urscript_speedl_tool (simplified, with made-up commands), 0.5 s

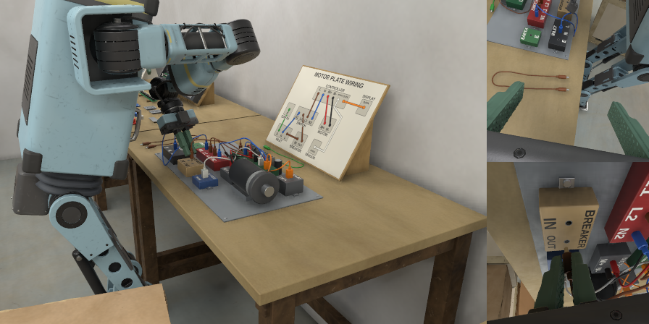R -161 443 1270, 39 82 -43, 74 0 67, 11. L -397 268 1643, 32 71 -62, -88 -1 -47, 99. Base. Camera 518, 0 35 94, 100 0 0

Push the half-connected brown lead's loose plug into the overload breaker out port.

right: speedl(in_tool([0.009, 0.005, 0.013, 0.00, 0.00, 0.00]), a=5)
right: rq_move(255)
left: speedl(in_tool([0.000, 0.000, 0.000, 0.00, 0.00, 0.00]), a=5)
left: rq_move(25)
set_base([0.000, 0.000, 0.000])
